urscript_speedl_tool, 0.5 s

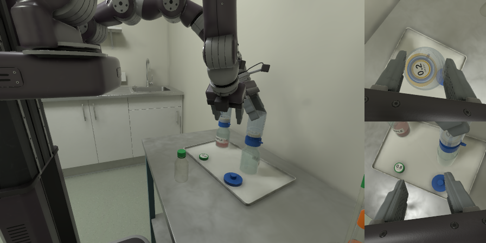R 147 156 504, 29 80 52, 87 1 -50, 58. L 270 168 572, 41 82 -40, -70 1 -71, 58. Base. Camera 406, 0 33 95, 100 -1 0

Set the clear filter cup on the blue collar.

speedl(in_tool([0.000, -0.001, 0.000, 0.00, 0.00, 0.00]), a=5) # right
rq_move(97) # right
speedl(in_tool([-0.011, -0.001, 0.015, 0.00, 0.01, 0.00]), a=5) # left
rq_move(124) # left
set_base([0.000, 0.000, 0.000])
